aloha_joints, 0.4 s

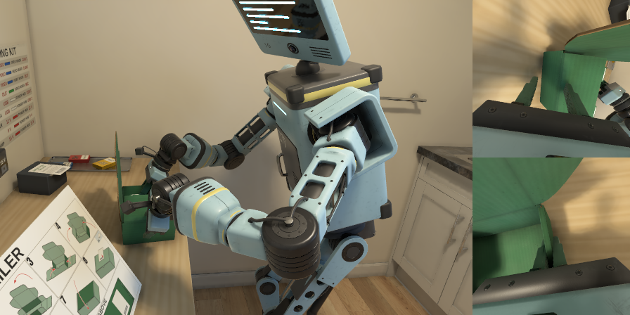R joints 54 9 -41 93 14 -85 31, 573 -67 40, 52 11 -85, 21 -98 0, 8. L joints 72 55 -67 108 76 -50 55, 510 182 84, 33 -54 -77, 5 -81 59, 52. Torso joints 464. Base. Camera 398 982 599, -13 -93 -36, -99 10 9
[1.263, 0.956, -1.170, 1.885, 1.326, -0.871, 0.965, 0.47, 0.935, 0.166, -0.717, 1.629, 0.241, -1.490, 0.534, 0.08, 0.464, 0.000, 0.000, 0.000]

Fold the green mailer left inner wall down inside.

[1.327, 0.809, -1.250, 1.858, 1.112, -0.994, 1.170, 0.56, 0.931, 0.165, -0.721, 1.601, 0.242, -1.472, 0.529, 0.04, 0.463, 0.000, 0.000, 0.000]
